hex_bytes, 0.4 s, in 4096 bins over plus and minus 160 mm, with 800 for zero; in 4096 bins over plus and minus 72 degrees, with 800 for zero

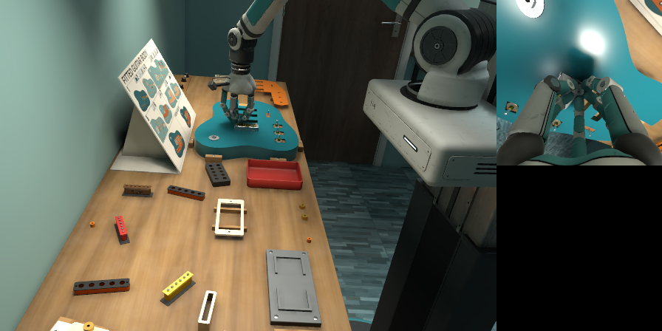R 5 529 1266, 0 100 0, 36 0 93, 18, tips 0 -18 147, 17 -5 147, 10 14 147, -10 13 147, -17 -5 147. Base. Camera 600, 4 49 87, 100 -7 0

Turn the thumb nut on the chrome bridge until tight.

8008008057FD801308E188008008007FF7F08008008008007FF8107FD80F800800800800800
